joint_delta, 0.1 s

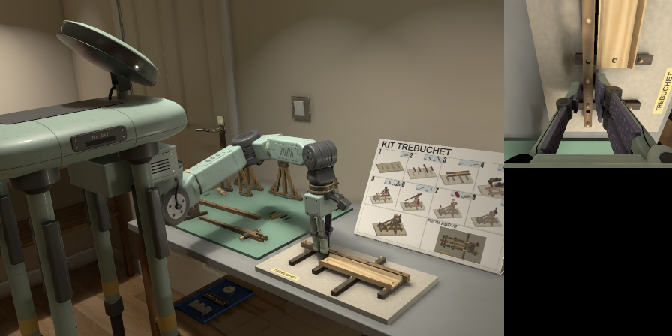R joints -8 100 79 115 76 95 -19, 499 -334 875, 0 0 -100, -100 0 0, 20. Torso joints 589. Base. Camera -460 -1110 1454, 65 71 -28, 71 -69 -8

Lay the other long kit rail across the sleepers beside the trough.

R455510460520470524514508 B500500500
